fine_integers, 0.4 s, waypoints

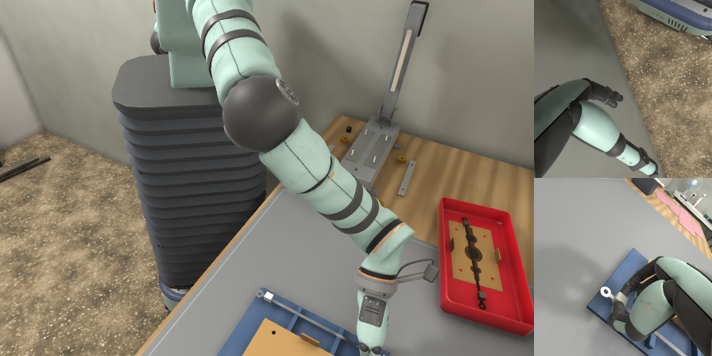R 234 -681 774, 14 -10 -98, -60 -80 0, 0, tips 15 29 91, 15 48 93, 5 34 53. L -103 382 500, -68 30 -67, -70 -1 71, 81, tips 13 10 103, 18 -89 104, 3 -89 105. Base. Camera -2 -906 1366, 15 75 -64, 98 -17 3
23405,-68147,77407,29216,-9652,2590,0,1495,2878,9076,1530,4840,9271,454,3351,5329,-10274,38247,50042,17168,-19436,-10533,8060,1272,1028,10333,1780,-8899,10427,344,-8949,10526,0,0,0

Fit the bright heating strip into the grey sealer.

23644,-67563,84304,29391,-9422,2276,0,1991,5741,6569,2362,1998,6393,451,3341,5326,-10279,38240,50046,17157,-19435,-10524,8060,1268,1027,10333,1784,-8897,10428,344,-8946,10526,13,3,1
